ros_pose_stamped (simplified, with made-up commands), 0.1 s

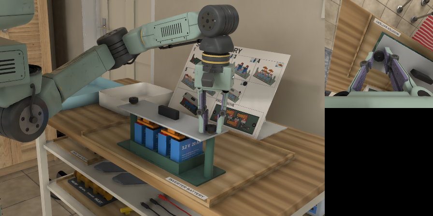R 585 -285 155, 0 0 -100, -45 89 0, 26. Base. Camera -85 -820 471, 65 69 -31, 73 -68 2
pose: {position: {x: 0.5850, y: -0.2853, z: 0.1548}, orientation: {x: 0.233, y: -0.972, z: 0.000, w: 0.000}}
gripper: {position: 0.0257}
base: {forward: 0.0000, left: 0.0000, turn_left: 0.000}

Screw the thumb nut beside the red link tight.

pose: {position: {x: 0.5840, y: -0.2849, z: 0.1549}, orientation: {x: 0.000, y: -1.000, z: 0.000, w: 0.000}}
gripper: {position: 0.0199}
base: {forward: -0.0001, left: 0.0002, turn_left: 0.000}
